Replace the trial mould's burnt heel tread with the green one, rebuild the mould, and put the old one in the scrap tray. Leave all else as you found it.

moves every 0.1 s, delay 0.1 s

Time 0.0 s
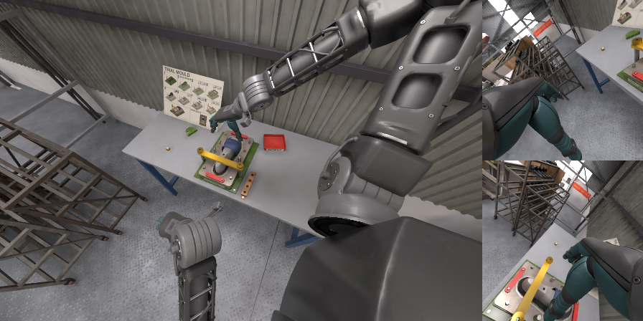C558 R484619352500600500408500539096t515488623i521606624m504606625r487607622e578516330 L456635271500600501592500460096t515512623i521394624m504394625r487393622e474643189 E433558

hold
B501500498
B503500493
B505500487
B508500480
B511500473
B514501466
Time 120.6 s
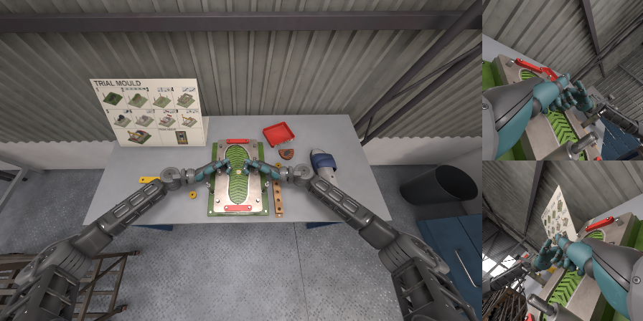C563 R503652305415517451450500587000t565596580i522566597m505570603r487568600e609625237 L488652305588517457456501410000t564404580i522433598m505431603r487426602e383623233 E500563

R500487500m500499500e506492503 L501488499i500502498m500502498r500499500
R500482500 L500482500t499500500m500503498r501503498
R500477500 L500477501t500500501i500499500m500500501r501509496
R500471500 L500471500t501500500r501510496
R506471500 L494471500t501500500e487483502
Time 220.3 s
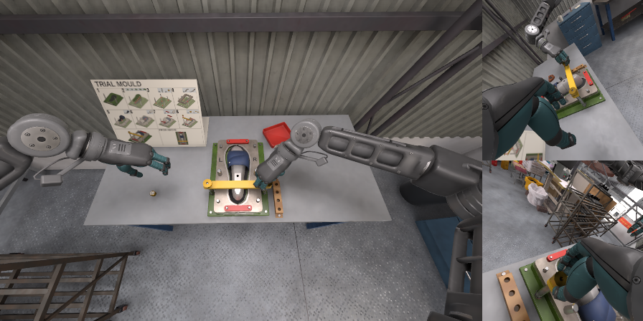C563 R522637296499600499418499442030t515523624i523569625m506567625r490540566e614572265 L433612295500600500402500482059t515491625i524416625m506416625r490460566e357567220 E500563

Rt500499500i500496500m500499500
Rm500501500
Rt500501500i500501500m500499500
R500501500501508499500t501514497i499495499m500493498r500500499
R500500500500518499500t502525493i499490497m500488495r500500497e512494490
R501500500500528500500t501516496i499493498m500492497 L500500500
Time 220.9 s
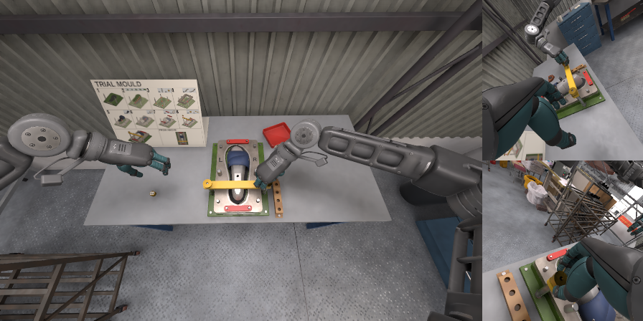C563 R522637296500600500414500449025t514526624i523566625m506565625r490540565e614572264 L433612295500600500402500482059t515491625i524416625m506416625r490460566e357567221 E500563

R500500500500535500500t503518496i499492498m500492497r500500497
R500499499500532500500t505520494i498490497m500490496r500500497
R500499499500523501500t506524492i498489496m499489495e511491488
R500500499500512501500t507526491i498487496m499487495r500500497
Rt507529489i498486495m499486494r500500497
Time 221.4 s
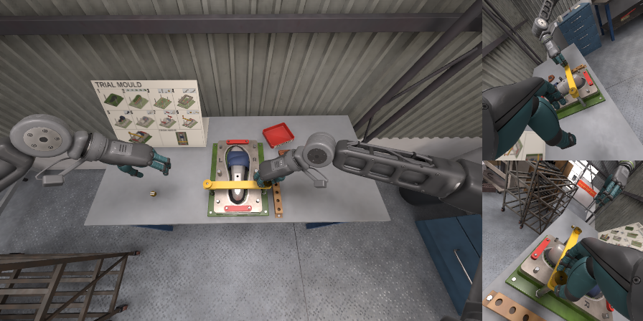C563 R522639296500600500400500497022t512528624i524565625m506565625r490540561e622569257 L433613295500600500402500482059t515491625i524416625m506416625r490460566e357567221 E500563

R499499499t508530488i498485495m500485494
Rr500501498
R499499499500501500500t508530488r500501498
R499499498500507500500
R499499498500514500500
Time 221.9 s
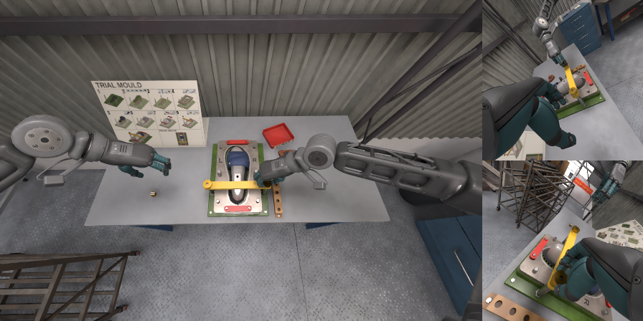C563 R522639296500600500400500501022t513528624i524565625m506564625r490541557e622569256 L433613295500600500402500482059t515491625i524416625m506416625r490460566e357567221 E500563

R499500498500522500500m499485493r499501499
R499500499500527500500
R499499499500525500500
R499499499500519500500t510530488i497485495r500501500e501493498
R499499499500511500500
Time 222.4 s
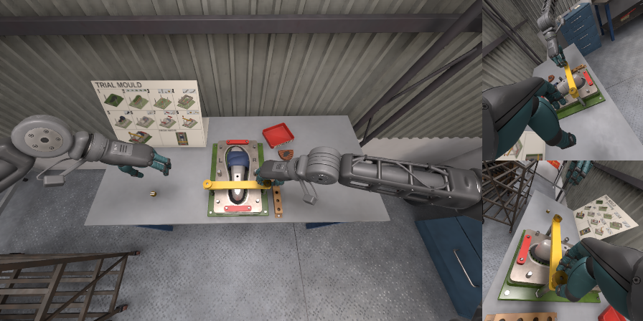C563 R522639296500600500408500540021t511528623i524565625m506564625r489542556e625566253 L433613295500600500402500482059t515491625i524416625m506416625r490460566e357567221 E500563

hold
Rt513530488
hold
R499499499500502500500
R499499499500509500500
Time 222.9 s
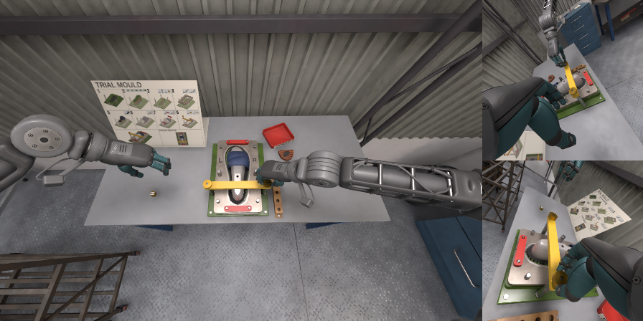C563 R522638296500600500411500546021t511528624i524565625m506564625r490543556e625565253 L433613295500600500402500482059t515491625i524416625m506416625r490460566e357567221 E500563

R499499499499516500500t513531487
R499500499499521499500
R499500499500524499500
R499499499500524500500t515531487i497484494
R499499499500521500500
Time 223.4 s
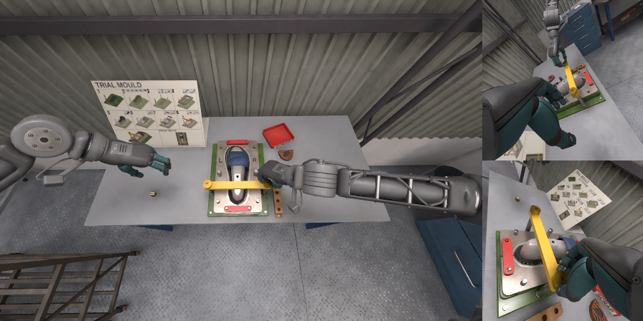C563 R522639296500600500431500572021t510529623i524564625m506564625r490543556e624567253 L433613295500600500402500482059t515491625i524416625m506416625r490460566e357567220 E500563

R499499499500513500500
hold
Rt519531487
hold
Rt515524492i498488496m500488495
Rt505508499i499496499m500496499
Rt500499500i500501500m500501500
Rt500497500i500503500m500503500
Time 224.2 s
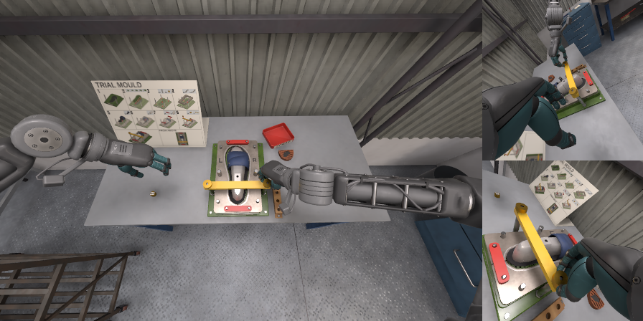C563 R523638296499600500442500582021t509528623i523565625m506565625r490543556e624569254 L433613295500600500402500482059t515491625i524416625m506416625r490460566e357567221 E500563

Rt501495500i500505500m500505500
Rt504488500i500513500m500511500r500498504
Rt506489501i500510501m500511500r500499505
Rt505494501i500505501m500506500r500499505
R500500500r500499506
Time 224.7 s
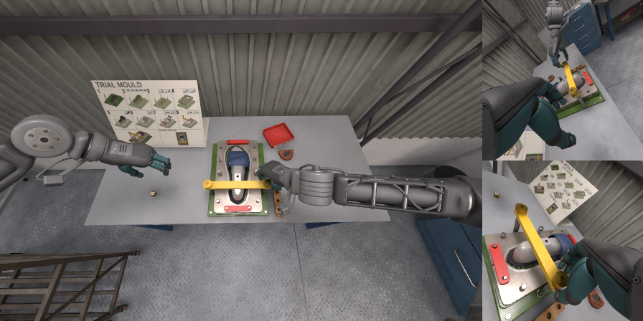C563 R522638296499600500443500582043t511517624i524576625m506575625r490542559e623569255 L433613295500600500402500482059t515491625i524416625m506416625r490460566e357567221 E500563

Rt501502500i500499500
Rr500499504
Rt501501500
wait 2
R501501501t500494500i500506500m500505500
R506503509500503500500t500489500i500511500m500511500
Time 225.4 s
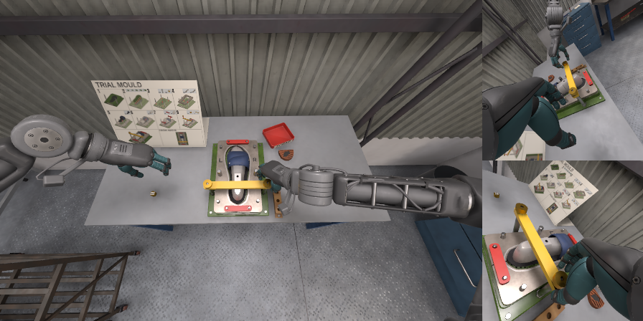C563 R522638296500600500443500582044t515517624i524576626m506577625r490540566e623569255 L433613295500600500402500482059t515491625i524416625m506416625r490460566e357567221 E500563

R513506519500507500500e501500498
R521510531500511500500m500506500e502501498
R526513539500513500500e501503499
R529515542500514500500e500504499
R529515542501514499500
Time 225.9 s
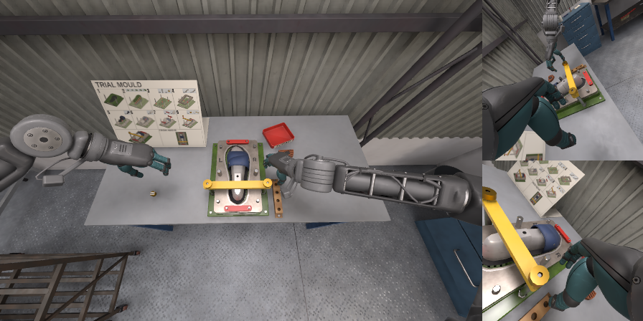C563 R531642308499600499456500590065t515507624i524587626m506587625r490540566e624570254 L433613295500600500402500482059t515491625i524416625m506416625r490460566e357567221 E500563

R529514542501514499500
R528514543500515500500
R528514542500515500500
R527513540501513500500e492502509
R522510531501510500500e492500509
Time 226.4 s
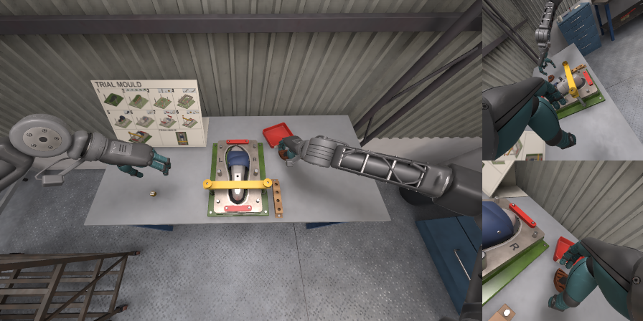C563 R547650332500600499482501598066t515507624i524587626m506587625r490540566e622573256 L433612295500600500402500482059t515491625i524416625m506416625r490460566e357567221 E500563

R515507521500508499500e494503506 Le500499499
R507504510e497503503
R502501504501501500500
hold
hold
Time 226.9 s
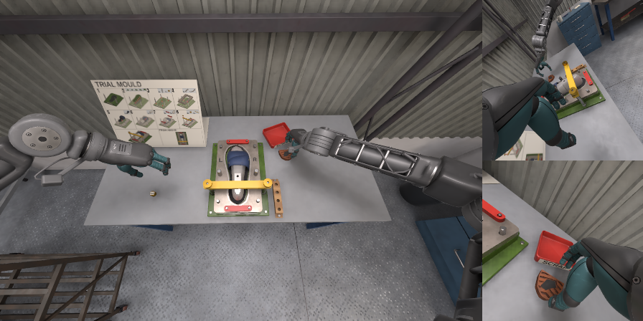C563 R554653342500600500493500600066t515507624i524587626m506587625r490540566e619573259 L433612295500600500402500482059t515491625i524416625m506416625r490460566e357567221 E500563

hold
hold
R500511499
R500523499500501500500
R500530499
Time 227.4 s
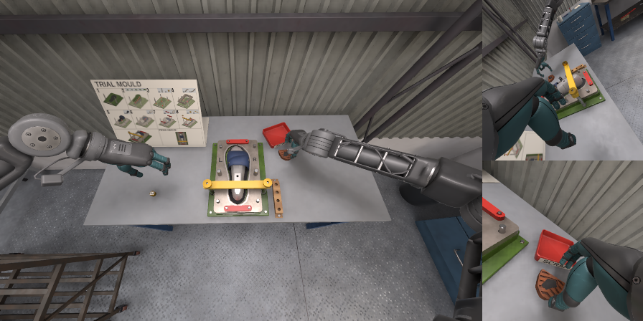C563 R554656342500600500494500600066t515506624i524587626m506587625r490540566e619574259 L433612295500600500402500482059t515491625i524416625m506416625r490460566e357567221 E500563

R499530499
R500525500
R501517500
R500508500
hold
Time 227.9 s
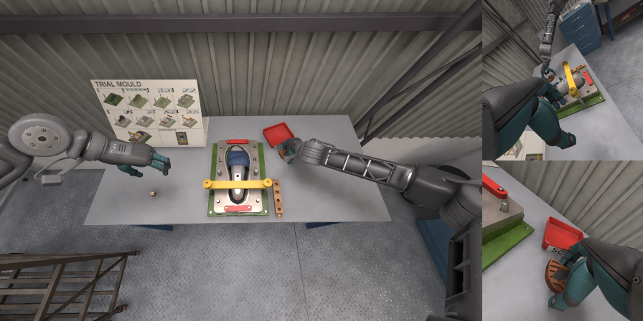C563 R554669342500600500494500600066t515506624i524587626m506587625r490540566e616581261 L433612295500600500402500482059t515491625i524416625m506416625r490460566e357567221 E500563

R500500500
Rt500505500i500496500m500495500
hold
Rt500505500m500495500
Rt500504500i500496500m500495500
Rt500504500i500496500m500495500
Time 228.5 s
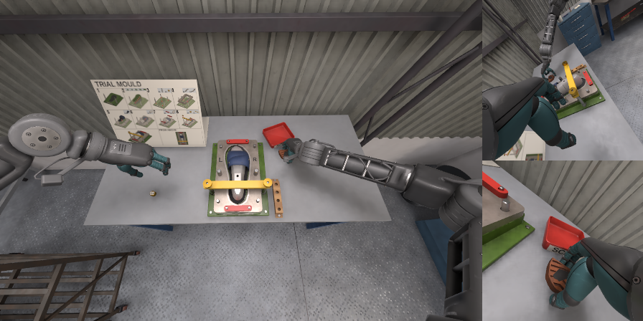C563 R554669342500600500494500600057t515511624i523583626m506583625r490540566e616581261 L433612295500600500402500482059t515491625i524416625m506416625r490460566e357567221 E500563

Rt500504500i500496500m500495500
Rt500504500i500495500m500495500
Rt500499500i500495500m500500499
Rt500501500i500499500m500499500
Rt501512498i500496499m500494498r500500499
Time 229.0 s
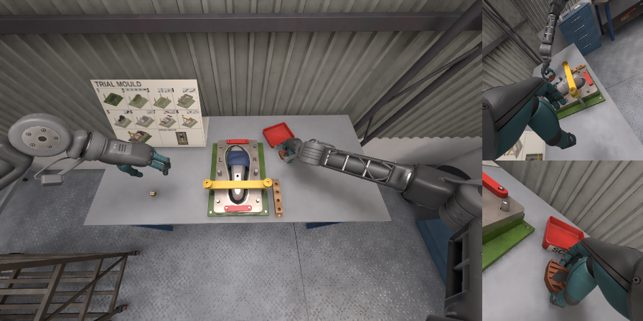C563 R554669342500600500494500600051t515512625i524578626m506578625r490540566e616581261 L433612295500600500402500482059t515491625i524416625m506416625r490460566e357567221 E500563

Rt502524495i499491498m500489497r500500497
Rt502531493i499487497m500486496
Rt502528494i499486498r500500497
Rt502529493i499485497m500484496r500500497
hold
Rr500500497
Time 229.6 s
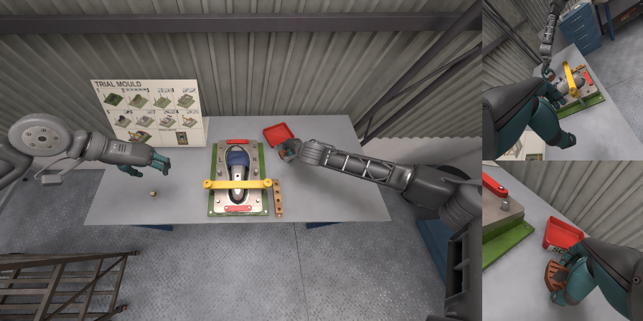C563 R554669342500600500494500600047t515515624i524578625m507577625r490540562e616581261 L433612295500600500402500482059t515491625i524416625m506416625r490460566e357567221 E500563

hold
R500499500i498486498m499485496r500501497e499497501
R500493500e500493501
R500486502
R499476506500501500500r500501498
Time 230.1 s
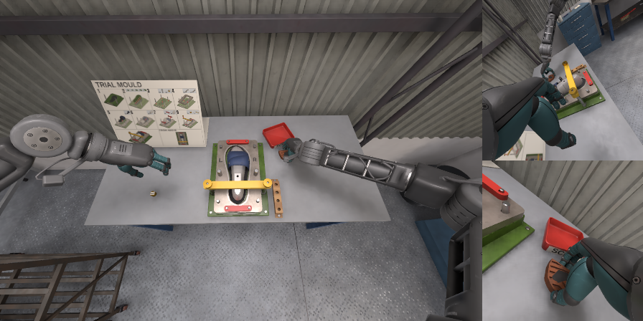C563 R554668342500600500494500600047t515515624i523578625m506577625r490541558e616581261 L433613295500600500402500482059t515491625i524416625m506416625r490460566e357567221 E500563

R496469513500503500500
R492477528500507500500
R489490541499509500500e470499525
R487496547500510500500e463501528
R488498545501510499500e461504525
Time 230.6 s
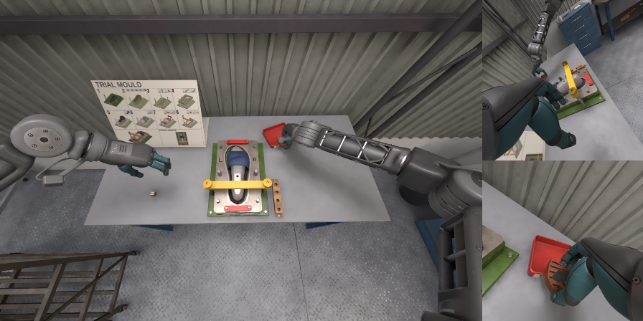C563 R550658356499600499505501600047t515515624i523578625m506577625r490542556e610577267 L433613295500600500402500482059t515491625i524416625m506416625r490460566e357567221 E500563

R491499534500508499500e467506519
R493499523500505500500e476504513
R497500511501503500500
hold
hold
